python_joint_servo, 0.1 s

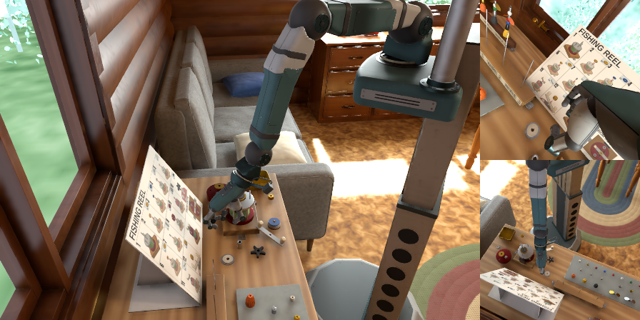R joints -57 77 87 -21 10, 360 507 127, -8 6 -99, 65 76 0, 27, tips 16 18 106, 16 76 107, 7 44 74. Torso joints 939. Base. Camera -72 1126 839, 44 -72 -54, -86 -51 -1
arm.servo_j([-1.001, 1.339, 1.526, -0.373, 0.168])
arm.gripper.move(0.027)
arm.move_thumb(0.016, 0.018, 0.106)
arm.move_index(0.016, 0.076, 0.107)
arm.move_middle(0.007, 0.044, 0.074)
torso.move(0.939)
base.move(0.000, 0.000, 0.000)

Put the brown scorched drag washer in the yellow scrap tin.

arm.servo_j([-0.962, 1.206, 1.680, -0.386, 0.162])
arm.gripper.move(0.028)
arm.move_thumb(0.016, 0.017, 0.106)
arm.move_middle(0.007, 0.043, 0.074)
